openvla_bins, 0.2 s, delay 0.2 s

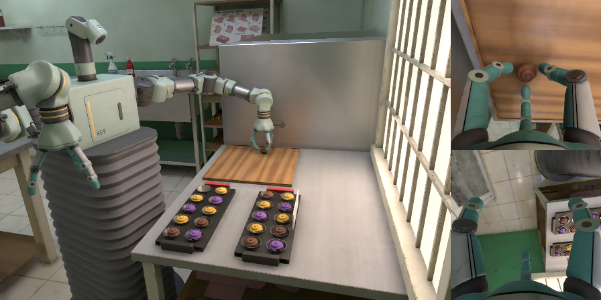R -380 72 838, 5 93 35, 81 -24 54, 142, tips 0 -82 147, 71 41 147, -71 41 147. L 187 -12 1659, 5 94 35, 29 32 -90, 50, tips 0 33 147, 29 -16 147, -28 -16 147. Base. Camera 623, -5 -93 -35

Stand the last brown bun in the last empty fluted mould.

128 128 128 128 128 128 255 128 128 128 128 128 128 128 128 128 128 128 128 128 128 128 60 128 118 128 120 133 128 132 131 128 128 128 128
